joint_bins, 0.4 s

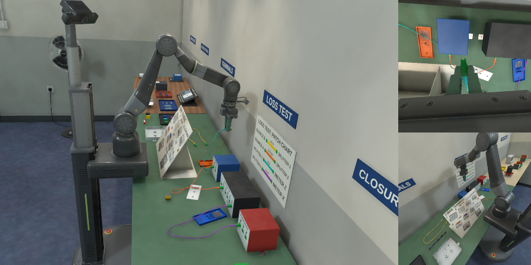R joints 4 34 77 0 69 -12, 572 -96 315, 1 1 -100, 15 -99 -1, 10. Torso joints 544. Base. Camera 115 -1559 923, 19 90 -39, 98 -18 6

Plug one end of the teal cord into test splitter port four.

133 129 131 127 123 131 0 128 128 128 128
